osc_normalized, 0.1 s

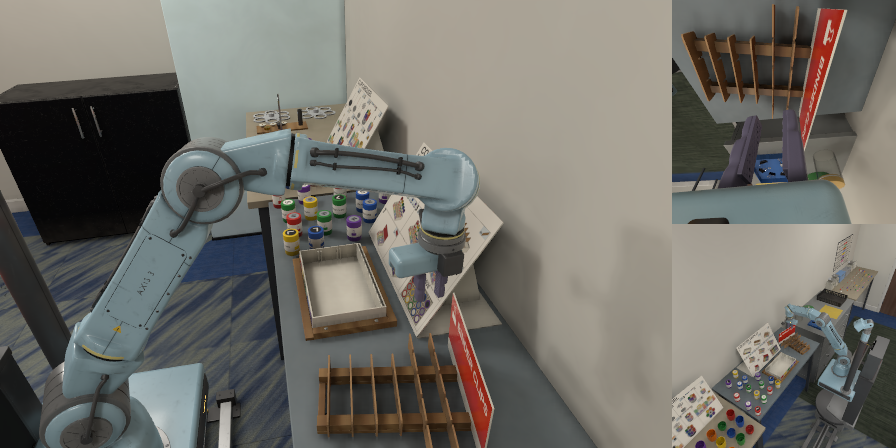R 621 24 226, 0 -1 -100, 99 11 0, 24. Base. Camera 384 -496 694, 13 84 -52, 98 -17 -4

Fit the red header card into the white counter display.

[0.090, -0.099, -0.039, 0.001, -0.005, -0.103, 0.34, 0.000, 0.000, 0.000]
